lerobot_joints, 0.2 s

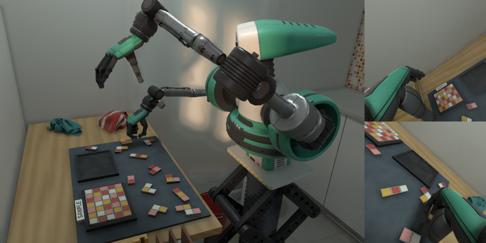R joints -40 55 46 128 67 -63 6, 372 -404 48, -1 5 -100, 100 10 -1, 0, tips 17 35 107, 19 54 108, 6 43 74, -10 40 66, -21 39 59. L joints 131 5 -83 73 -94 96 -113, 489 -87 407, 0 0 -100, -100 0 0, 96, tips 15 12 123, 21 -106 124, 4 -106 125, -13 -107 122, -28 -104 102. Torso joints 257. Base. Camera 652 770 648, -36 -85 -39, -92 38 2
{"right_j1.pos": -40.3, "right_j2.pos": 55.3, "right_j3.pos": 46.2, "right_j4.pos": 128.3, "right_j5.pos": 67.2, "right_j6.pos": -63.0, "right_j7.pos": 6.4, "right_grip.pos": 0, "right_thumb_x.pos": 17.4, "right_thumb_y.pos": 34.7, "right_thumb_z.pos": 106.6, "right_index_x.pos": 19.0, "right_index_y.pos": 53.7, "right_index_z.pos": 108.2, "right_middle_x.pos": 6.3, "right_middle_y.pos": 43.4, "right_middle_z.pos": 74.1, "right_ring_x.pos": -9.6, "right_ring_y.pos": 39.9, "right_ring_z.pos": 65.8, "right_little_x.pos": -21.5, "right_little_y.pos": 39.1, "right_little_z.pos": 59.2, "left_j1.pos": 131.2, "left_j2.pos": 5.1, "left_j3.pos": -83.2, "left_j4.pos": 72.7, "left_j5.pos": -94.0, "left_j6.pos": 95.8, "left_j7.pos": -112.6, "left_grip.pos": 100, "left_thumb_x.pos": 15.1, "left_thumb_y.pos": 12.0, "left_thumb_z.pos": 123.1, "left_index_x.pos": 21.1, "left_index_y.pos": -105.7, "left_index_z.pos": 124.2, "left_middle_x.pos": 4.0, "left_middle_y.pos": -106.2, "left_middle_z.pos": 125.3, "left_ring_x.pos": -12.5, "left_ring_y.pos": -106.9, "left_ring_z.pos": 121.5, "left_little_x.pos": -28.1, "left_little_y.pos": -104.4, "left_little_z.pos": 102.2, "t1.pos": 256.9, "forward.pos": 0.0, "left.pos": 0.0, "turn_left.pos": 0.0}

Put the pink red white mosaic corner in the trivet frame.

{"right_j1.pos": -40.8, "right_j2.pos": 54.3, "right_j3.pos": 46.8, "right_j4.pos": 128.7, "right_j5.pos": 67.3, "right_j6.pos": -63.2, "right_j7.pos": 5.8, "right_grip.pos": 0, "right_thumb_x.pos": 17.4, "right_thumb_y.pos": 34.7, "right_thumb_z.pos": 106.6, "right_index_x.pos": 18.9, "right_index_y.pos": 56.9, "right_index_z.pos": 108.1, "right_middle_x.pos": 6.2, "right_middle_y.pos": 43.9, "right_middle_z.pos": 74.0, "right_ring_x.pos": -9.7, "right_ring_y.pos": 39.9, "right_ring_z.pos": 65.9, "right_little_x.pos": -21.3, "right_little_y.pos": 39.1, "right_little_z.pos": 59.3, "left_j1.pos": 131.2, "left_j2.pos": 5.1, "left_j3.pos": -83.2, "left_j4.pos": 72.7, "left_j5.pos": -94.0, "left_j6.pos": 95.8, "left_j7.pos": -112.6, "left_grip.pos": 100, "left_thumb_x.pos": 15.1, "left_thumb_y.pos": 12.0, "left_thumb_z.pos": 123.1, "left_index_x.pos": 21.1, "left_index_y.pos": -105.7, "left_index_z.pos": 124.2, "left_middle_x.pos": 4.0, "left_middle_y.pos": -106.2, "left_middle_z.pos": 125.3, "left_ring_x.pos": -12.5, "left_ring_y.pos": -106.9, "left_ring_z.pos": 121.5, "left_little_x.pos": -28.1, "left_little_y.pos": -104.4, "left_little_z.pos": 102.2, "t1.pos": 256.9, "forward.pos": -0.1, "left.pos": 0.1, "turn_left.pos": 0.0}
